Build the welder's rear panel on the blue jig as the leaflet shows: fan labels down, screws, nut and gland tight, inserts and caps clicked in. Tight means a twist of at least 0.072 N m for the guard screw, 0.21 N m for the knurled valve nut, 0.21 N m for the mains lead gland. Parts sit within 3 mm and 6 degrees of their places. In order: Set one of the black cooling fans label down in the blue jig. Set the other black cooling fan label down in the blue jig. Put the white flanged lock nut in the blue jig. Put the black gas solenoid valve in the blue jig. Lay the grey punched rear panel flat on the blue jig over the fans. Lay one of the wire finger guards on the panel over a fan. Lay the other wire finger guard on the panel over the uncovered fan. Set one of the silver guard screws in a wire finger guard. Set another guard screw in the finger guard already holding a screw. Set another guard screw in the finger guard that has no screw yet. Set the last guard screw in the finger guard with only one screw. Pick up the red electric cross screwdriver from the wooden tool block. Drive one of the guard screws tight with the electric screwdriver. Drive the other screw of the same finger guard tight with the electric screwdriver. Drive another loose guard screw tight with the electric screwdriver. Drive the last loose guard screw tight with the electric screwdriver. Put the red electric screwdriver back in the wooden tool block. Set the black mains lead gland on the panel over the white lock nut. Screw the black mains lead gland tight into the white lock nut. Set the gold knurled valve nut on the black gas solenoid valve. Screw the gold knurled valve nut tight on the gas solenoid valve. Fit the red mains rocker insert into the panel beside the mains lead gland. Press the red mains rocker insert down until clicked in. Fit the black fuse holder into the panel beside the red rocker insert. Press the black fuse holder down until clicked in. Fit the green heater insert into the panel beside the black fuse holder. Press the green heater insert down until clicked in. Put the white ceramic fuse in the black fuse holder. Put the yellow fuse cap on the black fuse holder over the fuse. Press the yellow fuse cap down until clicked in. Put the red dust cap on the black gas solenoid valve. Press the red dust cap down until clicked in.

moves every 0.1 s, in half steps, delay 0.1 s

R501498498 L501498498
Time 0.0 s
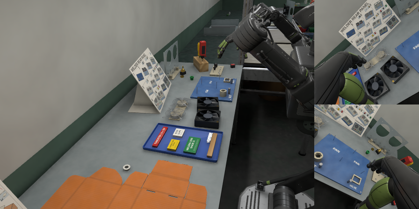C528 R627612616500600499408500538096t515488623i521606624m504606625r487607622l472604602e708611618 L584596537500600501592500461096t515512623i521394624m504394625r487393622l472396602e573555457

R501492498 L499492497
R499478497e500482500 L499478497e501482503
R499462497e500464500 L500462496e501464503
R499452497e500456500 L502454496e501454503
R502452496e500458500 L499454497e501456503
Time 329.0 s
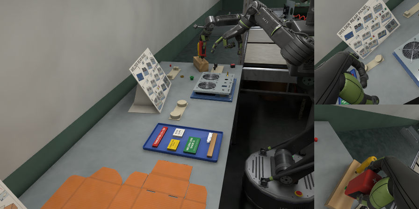C528 R576630714498600501489499599038t515519624i524572626m506573625r490543555l478542551e657583692 L583595549501600501594500466061t514494625i519469588m504368619r491467568l481466562e623574470

Rt500490500i500510500m500510500r500499502l500499501
Rt500488500i500512500m500512500r500498506l501497503
Rt500493500i500507500m500506500r500499505l500499504
Rt500499500i499501500m500501500r500499503l500499503
Rt500502500m500498500r500499505l500501504
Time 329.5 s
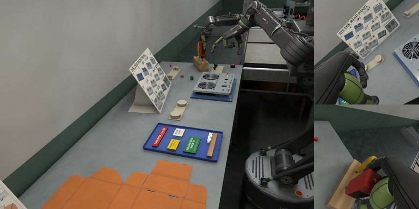C528 R576631714498600501488499599060t515509624i524584626m506584625r490541560l478540554e657583692 L583595549501600501594499466061t514494625i519469588m504368619r491467568l481466562e623574470

Rr500499505l501499504
R502488501t500501500l501499504
R502470501
R503452499
R504440500
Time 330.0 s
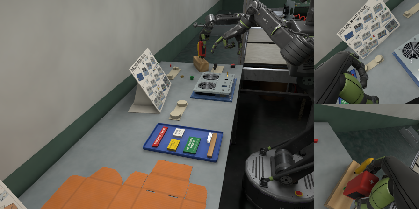C528 R576627714498600501489499599057t515510624i524583626m506583625r490540566l479539559e657582691 L583595549501600501594499466061t514494625i519469588m504368619r491467568l481466562e623574470

R504438500
R502446501
R502464501
hold
hold
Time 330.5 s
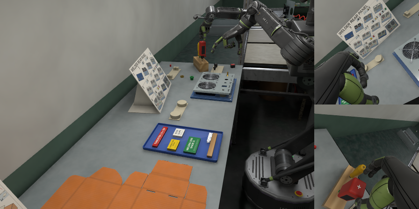C528 R576614714498600501488499599057t515510624i524583626m506583625r490540566l479539559e656577690 L583595548501600501594500466061t514494625i519469588m504368619r491467568l481466562e623574470

hold
hold
R515486500t500505500i500495500m500495500
R530476501e524482515
R561480501498498499500t500505500i500495500m500495500
R589498503499496497500t500504500i500496500m500496500
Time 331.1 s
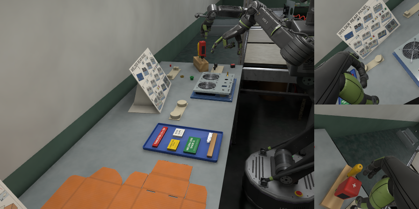C528 R580612714498600501488499599049t515514624i523578626m506579625r490540566l479539559e659575691 L583595549501600501594499466061t514494625i519469588m504368619r491467568l481466562e623574470

R601516505499494497500t500510499i500495499m500495499l500500499
R595530504t500502500i500499500m500498500l500500501
R565554501496498498500t501511498i500494499m500494498r500500499l500500499
R534578498t500497500i500501500m500501500r500500501l500500501e529528518
R512592497
